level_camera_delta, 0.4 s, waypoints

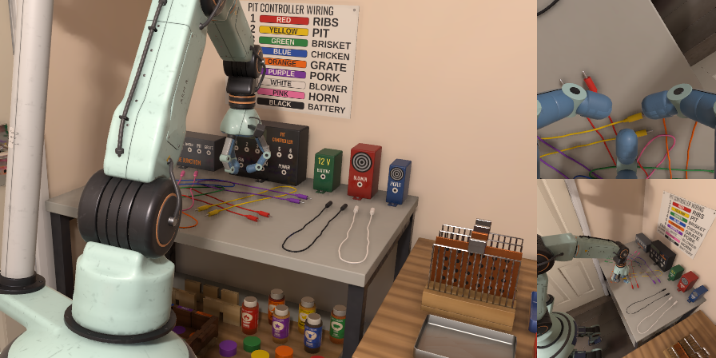R -50 381 1262, 0 100 -1, -100 0 4, 27, tips 0 -21 133, 19 11 133, -19 11 133. Base. Camera 529, 1 30 95, 100 -4 0

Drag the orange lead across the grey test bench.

R435525550500442500501t500500500i500499499m500499499
